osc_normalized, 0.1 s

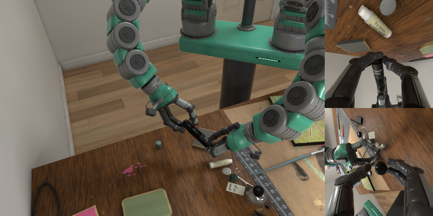R 711 -9 139, -2 68 -73, 0 -73 -68, 35, tips 0 -26 145, 12 26 146, -12 27 147. L 713 66 69, 0 -72 -69, 99 -10 10, 7, tips 0 14 144, 12 2 144, -12 -22 147. Camera 1246 208 710, -66 -37 -66, -43 90 -7

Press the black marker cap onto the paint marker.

[-0.001, -0.026, 0.023, 0.000, 0.000, 0.000, 0.44, 0.000, 0.000, 0.000, 0.000, 0.000, 0.000, 0.000, 0.000, 0.000, 0.000, 0.000, 0.000, 0.000, 0.000, 0.000, 1.00, 0.000, 0.000, 0.000, 0.000, 0.000, 0.000, 0.000, 0.000, 0.000]
